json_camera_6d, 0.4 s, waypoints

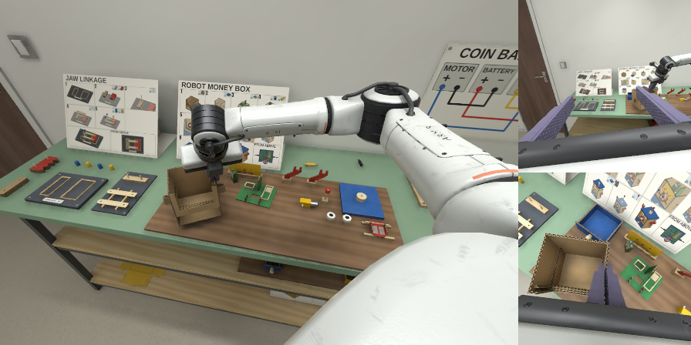R -126 11 643, -15 35 92, 95 -20 23, 3. L -458 176 71, 0 -59 81, 100 -3 -3, 128. Base. Head -39 40. Camera 558, 0 -77 -64
{"right": {"position": [-0.126, 0.011, 0.643], "rotation": [-0.264, -0.914, 0.308, 0.953, -0.198, 0.231], "gripper": 0.003}, "left": {"position": [-0.458, 0.176, 0.071], "rotation": [-0.041, -0.808, -0.588, 0.999, -0.031, -0.028], "gripper": 0.128}, "base": [0.000, 0.000, 0.000], "head": [-0.676, 0.700]}

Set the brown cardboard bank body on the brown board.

{"right": {"position": [-0.115, 0.010, 0.644], "rotation": [-0.485, -0.845, 0.225, 0.826, -0.358, 0.435], "gripper": 0.000}, "left": {"position": [-0.458, 0.176, 0.071], "rotation": [-0.041, -0.808, -0.588, 0.999, -0.031, -0.027], "gripper": 0.128}, "base": [0.000, 0.000, 0.000], "head": [-0.675, 0.700]}
